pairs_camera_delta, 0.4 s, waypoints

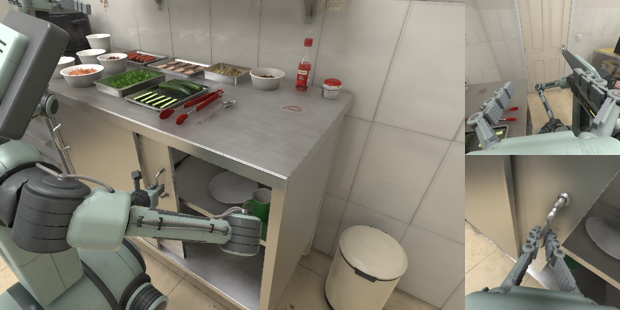R -268 119 987, 8 -14 99, 100 6 -7, 10. L -394 -340 627, 75 42 -51, -64 27 -72, 116. Camera 1273, 1 -83 -55

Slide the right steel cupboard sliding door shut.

R: position x=+117 y=+44 z=-64 rotation rx=-0.2 ry=+7.6 rz=+5.0 grip=-10 | L: position x=+0 y=+0 z=+0
